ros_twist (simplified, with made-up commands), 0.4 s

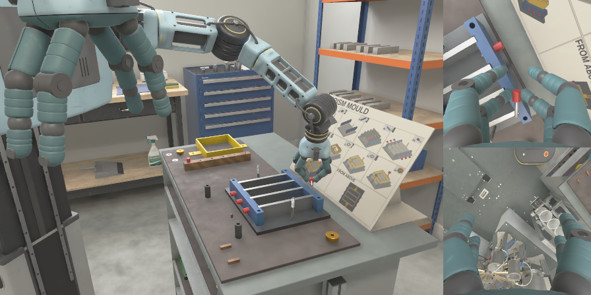R 428 -195 455, 0 0 -100, 0 100 0, 112, tips 19 -66 131, 19 66 131, -19 66 131, -19 -66 131. L 472 506 94, -9 26 -96, 95 30 -1, 29, tips 18 22 131, 19 -23 131, -19 -13 129, -19 12 129. Base. Camera 658 -402 539, -44 82 -37, 89 46 -3

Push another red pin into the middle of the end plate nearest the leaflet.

right_twist: {linear: {x: 0.000, y: 0.000, z: 0.000}, angular: {x: 0.00, y: 0.00, z: 0.00}}
right_gripper: {position: 0.112}
right_thumb: {thumb_x: 0.000, thumb_y: 0.000, thumb_z: 0.000}
right_index: {index_x: 0.000, index_y: 0.000, index_z: 0.000}
right_middle: {middle_x: 0.000, middle_y: 0.000, middle_z: 0.000}
right_ring: {ring_x: 0.000, ring_y: 0.000, ring_z: 0.000}
left_twist: {linear: {x: 0.032, y: 0.057, z: -0.003}, angular: {x: 0.08, y: -0.07, z: -1.45}}
left_gripper: {position: 0.029}
left_thumb: {thumb_x: 0.000, thumb_y: 0.000, thumb_z: 0.000}
left_index: {index_x: 0.000, index_y: 0.000, index_z: 0.000}
left_middle: {middle_x: 0.000, middle_y: 0.000, middle_z: 0.000}
left_ring: {ring_x: 0.000, ring_y: 0.000, ring_z: 0.000}
cmd_vel: {linear: {x: 0.000, y: 0.000}, angular: {z: 0.000}}
